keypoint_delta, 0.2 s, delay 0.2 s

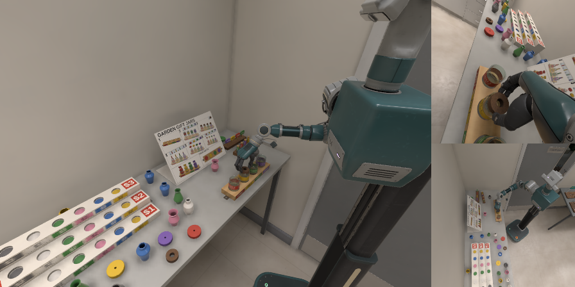R 173 677 852, 0 100 -3, -88 -2 -48, 40, tips 15 18 124, 24 74 125, 7 73 125, -10 43 56, -22 42 51. Base. Camera 780, 2 53 85, 100 -3 0

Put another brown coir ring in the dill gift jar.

R500500500505500503495500497t500497500i500504500m500504500r500500500l500500500 B500500500
